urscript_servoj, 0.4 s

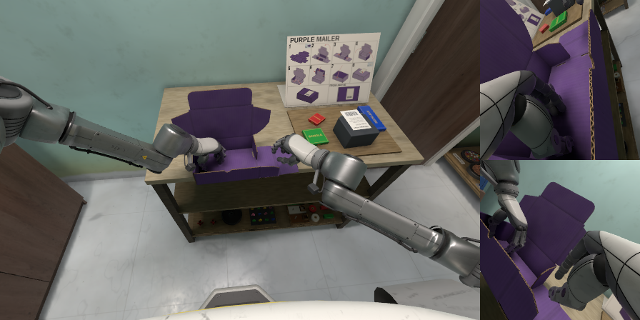R joints 8 50 -40 122 5 -25 40, 559 -176 924, 44 32 -84, 68 49 55, 6, tips 16 35 134, 17 66 136, 7 47 80, -11 43 71. L joints 79 42 -120 98 9 -16 82, 605 51 839, 6 2 -100, -53 85 -2, 42, tips 14 -21 134, 25 -77 135, 7 -80 135, -11 -80 131. Torso joints 785. Base. Head -5 52. Camera 125 -9 1477, 61 -5 -79, -9 -100 0
servoj([0.1339, 0.8784, -0.7013, 2.1331, 0.0811, -0.4434, 0.7006]) # right
rq_move(241) # right
set_thumb([0.016, 0.035, 0.134]) # right
set_index([0.017, 0.066, 0.136]) # right
set_middle([0.007, 0.047, 0.080]) # right
set_ring([-0.011, 0.043, 0.071]) # right
servoj([1.3844, 0.7407, -2.0883, 1.7162, 0.1485, -0.2744, 1.4247]) # left
rq_move(153) # left
set_thumb([0.014, -0.021, 0.134]) # left
set_index([0.025, -0.077, 0.135]) # left
set_middle([0.007, -0.080, 0.135]) # left
set_ring([-0.011, -0.080, 0.131]) # left
set_torso([0.785])
set_base([0.000, 0.000, 0.0000])
set_head([-0.0917, 0.9146])

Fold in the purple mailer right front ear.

servoj([-0.1398, 0.4904, -0.6181, 2.2614, -0.4323, -0.8233, 0.7764]) # right
set_index([0.016, 0.066, 0.136]) # right
set_ring([-0.011, 0.043, 0.072]) # right
servoj([1.3276, 0.7413, -2.0502, 1.6879, 0.1115, -0.2675, 1.4174]) # left
rq_move(150) # left
set_index([0.025, -0.080, 0.136]) # left
set_base([0.000, 0.000, -0.0007])
